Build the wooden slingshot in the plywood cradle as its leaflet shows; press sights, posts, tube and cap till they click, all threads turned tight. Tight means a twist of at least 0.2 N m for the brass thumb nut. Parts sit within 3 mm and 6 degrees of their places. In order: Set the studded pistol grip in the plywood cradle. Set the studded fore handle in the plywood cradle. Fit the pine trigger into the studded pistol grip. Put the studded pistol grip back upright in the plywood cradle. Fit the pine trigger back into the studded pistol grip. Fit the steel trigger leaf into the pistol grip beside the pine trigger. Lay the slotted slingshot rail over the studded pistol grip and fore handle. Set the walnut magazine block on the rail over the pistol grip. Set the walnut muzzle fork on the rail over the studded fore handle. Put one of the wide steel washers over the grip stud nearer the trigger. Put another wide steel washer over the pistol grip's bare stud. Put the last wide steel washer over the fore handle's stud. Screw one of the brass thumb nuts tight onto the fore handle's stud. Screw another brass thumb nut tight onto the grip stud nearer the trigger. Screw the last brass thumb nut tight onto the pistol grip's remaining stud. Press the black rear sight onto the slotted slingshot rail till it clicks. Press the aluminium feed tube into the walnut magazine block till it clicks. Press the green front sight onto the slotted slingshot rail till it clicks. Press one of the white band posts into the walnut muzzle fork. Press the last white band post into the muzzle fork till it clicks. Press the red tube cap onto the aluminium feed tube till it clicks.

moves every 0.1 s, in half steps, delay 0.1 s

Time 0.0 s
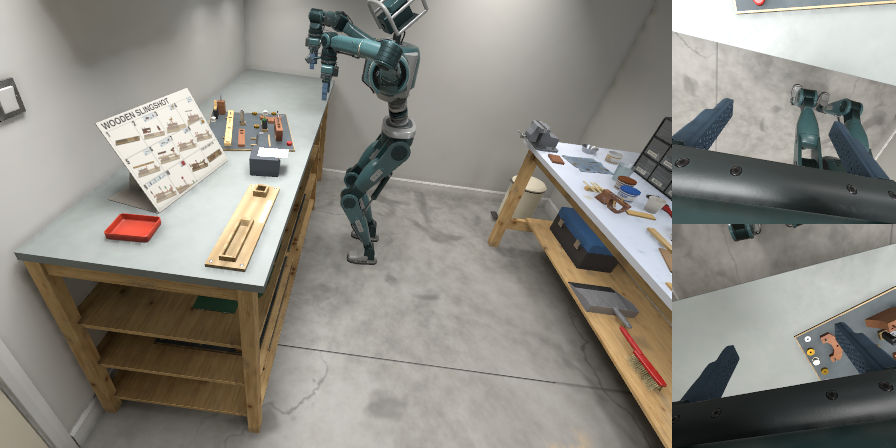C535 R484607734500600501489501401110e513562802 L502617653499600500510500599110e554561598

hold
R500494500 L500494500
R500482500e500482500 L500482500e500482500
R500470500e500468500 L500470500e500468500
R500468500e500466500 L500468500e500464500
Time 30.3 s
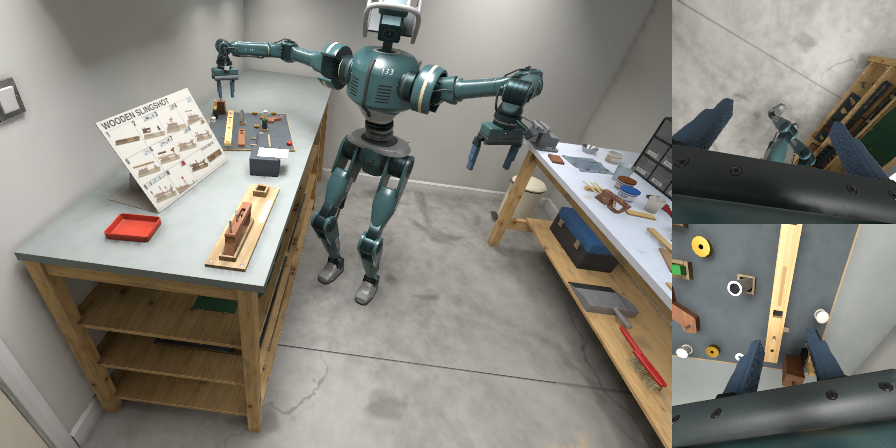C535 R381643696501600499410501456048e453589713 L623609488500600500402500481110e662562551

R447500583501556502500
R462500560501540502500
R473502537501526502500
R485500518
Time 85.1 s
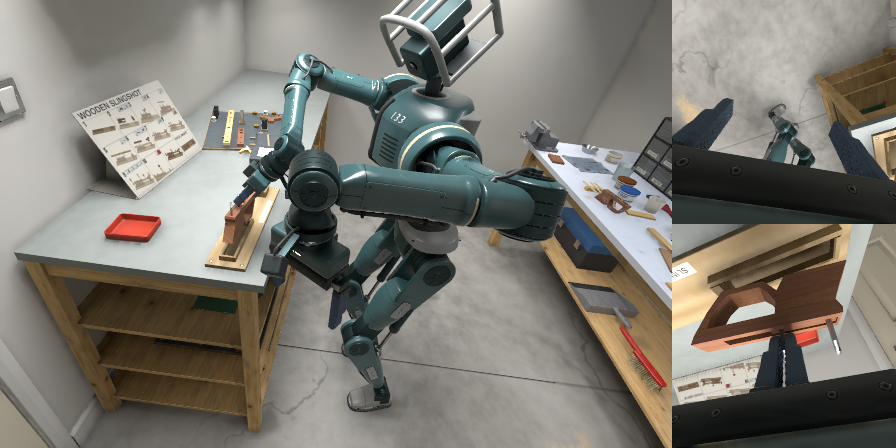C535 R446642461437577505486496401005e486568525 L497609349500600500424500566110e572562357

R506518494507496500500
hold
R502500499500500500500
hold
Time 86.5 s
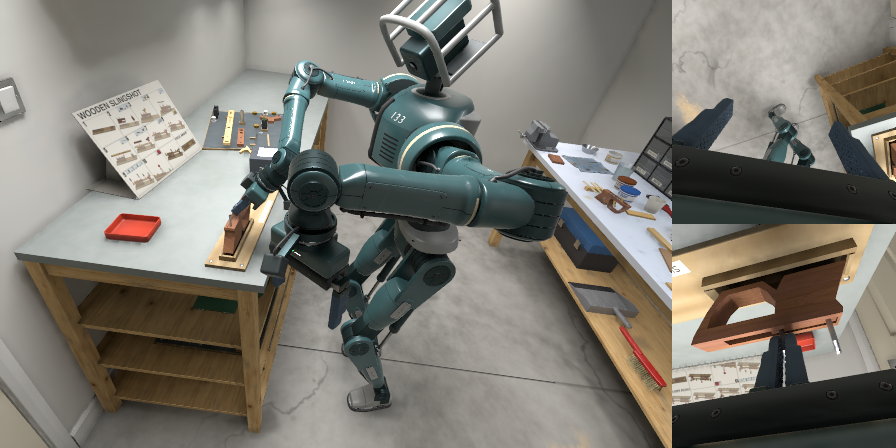C535 R444647460435576507490501400005e486570523 L497609349500600500424500566110e572562357

R501502502
R501504502
R502506499
R502510499
R500510500
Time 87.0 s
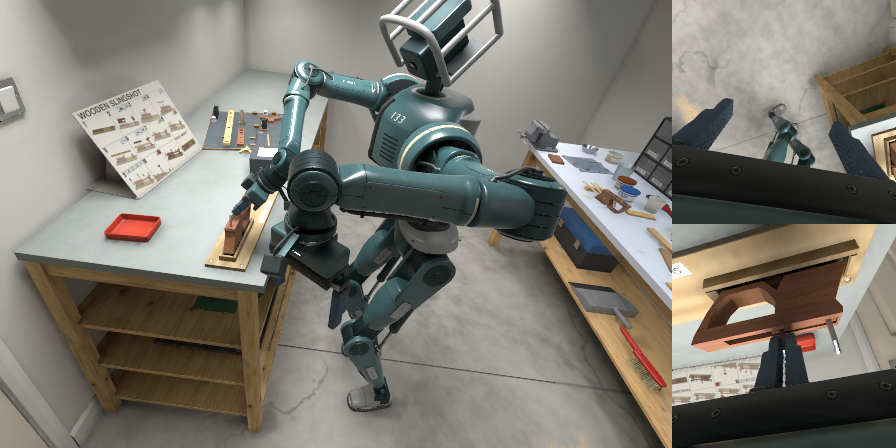C535 R444648460435576507491501400005e486571523 L497609349500600500424500566110e572562357

R500510500498500501500
R500510500
R500510500
R501508497
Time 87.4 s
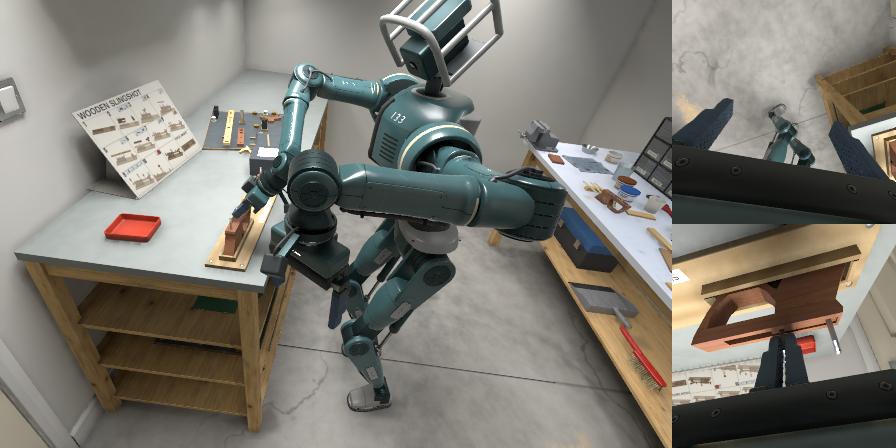C535 R444650460435576506490500400005e485572523 L497609349500600500424500566110e572562357

R500508496
R500510496
R499508498
hold
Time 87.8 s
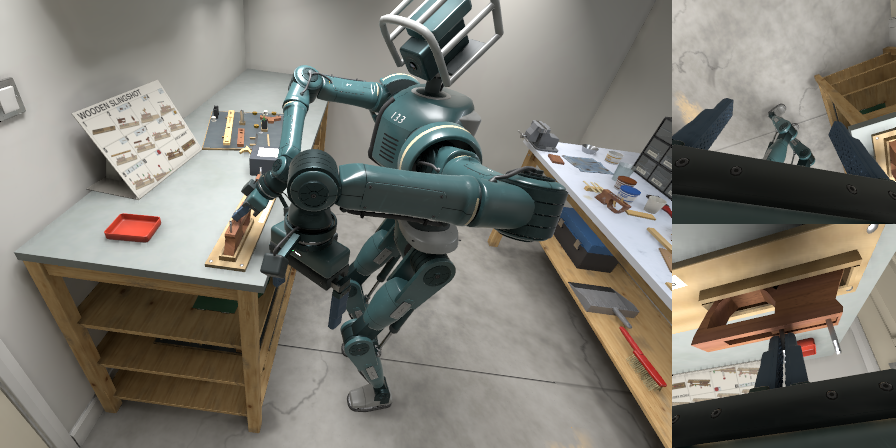C535 R444652459435576506490500400005e485574522 L497609349500600500424500566110e572562357

R500500500
hold
hold
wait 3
R501500502500500500517
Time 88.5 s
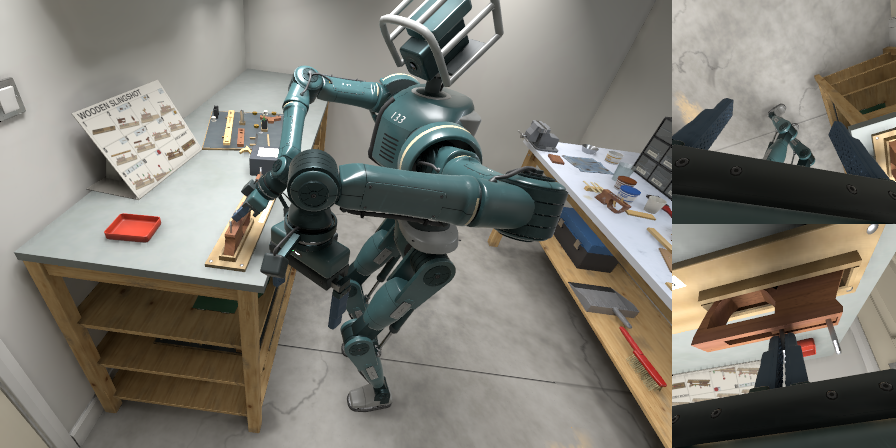C535 R444652459435576506491500400005e485574522 L497609349500600500424500566110e572562357

hold
hold
hold
hold
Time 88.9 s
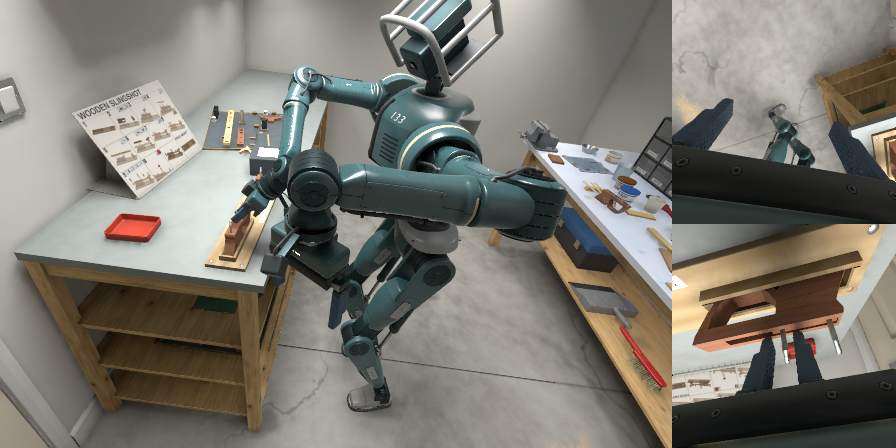C535 R444652460435576506491500400022e485574522 L497609349500600500424500566110e572562357

hold
R504492500
R513480499
R522466501
R526456508496504500500
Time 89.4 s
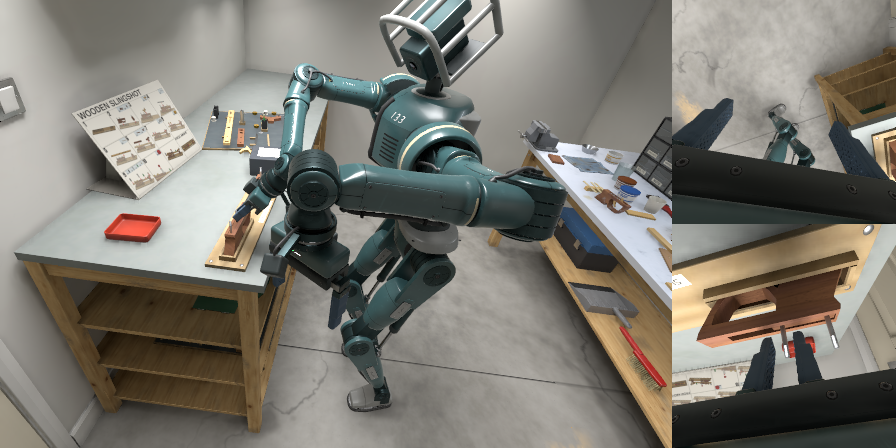C535 R446648460435576506491500400022e486571523 L497609349500600500424500566110e572562357

R520456525491510501500
R507460547482516501500
R497466565478520502500
R493472574473524502500
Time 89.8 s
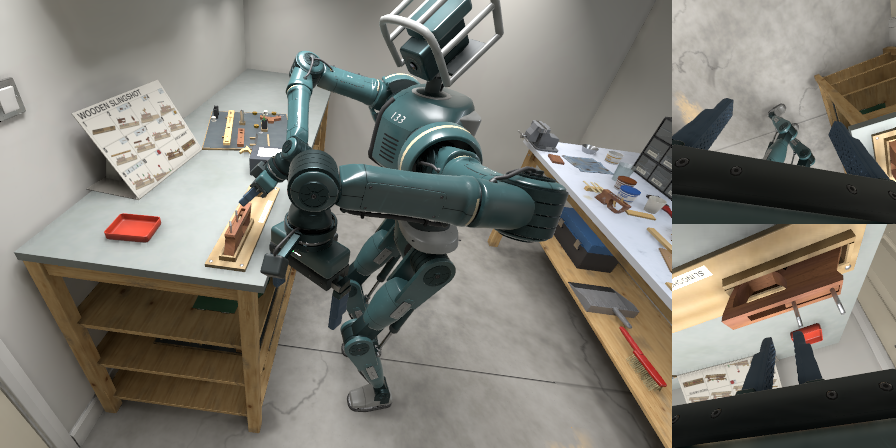C535 R449640469435576504480488403022e485564534 L497609349500600500424500566110e572562357

R492476577472526500500
R492482580472526500500
R492486580472524500500
R492492580472524500500
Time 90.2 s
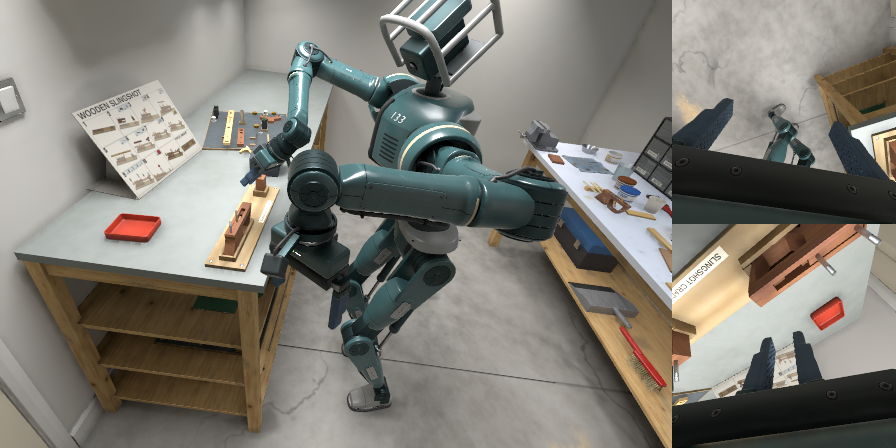C535 R447635485435576500463469412022e485562554 L497609349500600500424500566110e572562357

R492494577472526500500
R492498577474526499500
R493498579474526499500
R493498579474526499500e532512585
